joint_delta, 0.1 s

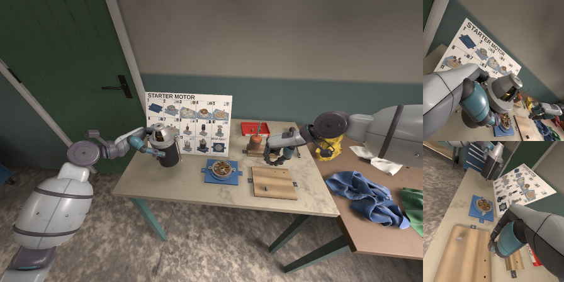R joints 119 62 -112 111 104 -38 -30, 647 -208 100, 1 0 -100, 37 93 0, 1, tips 21 43 153, 24 73 155, 9 56 79. L joints 25 34 10 117 85 -60 40, 628 234 180, 2 -95 -30, -100 -5 8, 77, tips 13 -11 153, 32 -106 155, 8 -110 155. Torso joints 466. Base. Camera 207 8 610, 72 7 -69, 9 -100 0

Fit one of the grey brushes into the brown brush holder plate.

R502443502502502502504499t501512496i502488495m500500500 L502504503506500499506486t512454492i499524498m500526495 T499 B500500500
